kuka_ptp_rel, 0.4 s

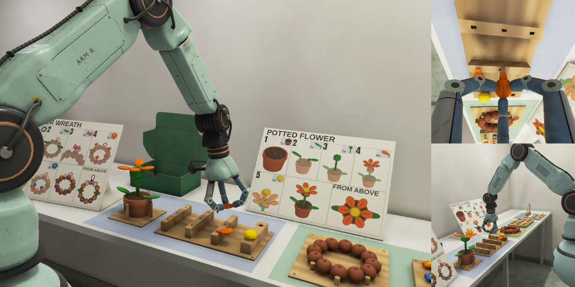R joints 11 37 98 -14 31 26, 518 -147 83, 9 -17 -98, 90 -41 16, 28, tips 0 -20 132, 18 10 133, -21 12 132. Torso joints 281. Base. Camera -310 -501 457, 88 42 -21, 44 -90 3

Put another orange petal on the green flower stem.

PTP_REL {A1 -5.66, A2 -10.67, A3 10.12, A4 11.14, A5 -9.97, A6 -20.03}
GRIP(12.4)
SET_thumb({thumb_x 0.0, thumb_y 1.5, thumb_z -1.0})
SET_index({index_x -2.3, index_y -1.5, index_z -1.4})
SET_middle({middle_x 3.1, middle_y -2.3, middle_z -1.7})
